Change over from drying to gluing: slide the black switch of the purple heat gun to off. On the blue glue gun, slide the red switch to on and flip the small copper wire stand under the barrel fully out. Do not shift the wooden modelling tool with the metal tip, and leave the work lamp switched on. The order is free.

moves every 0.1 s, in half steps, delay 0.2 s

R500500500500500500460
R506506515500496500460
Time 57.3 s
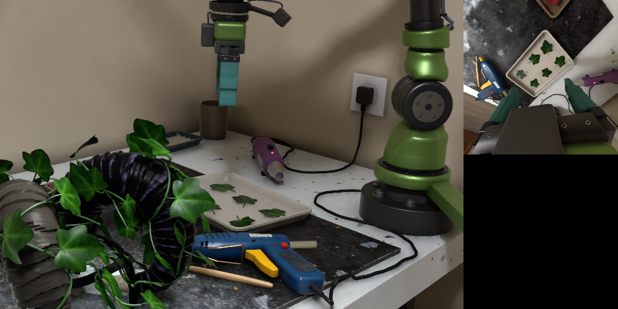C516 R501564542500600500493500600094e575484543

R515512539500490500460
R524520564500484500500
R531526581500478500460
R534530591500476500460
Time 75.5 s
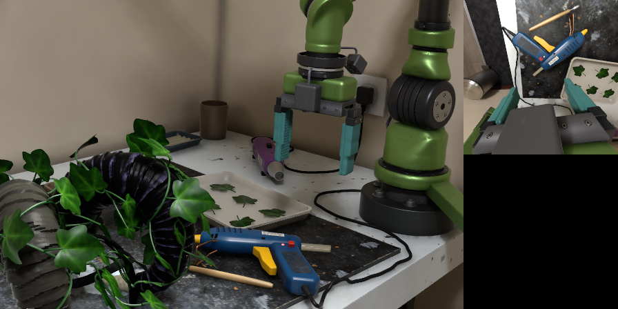C516 R534576492500600499416500554094e583483541

done
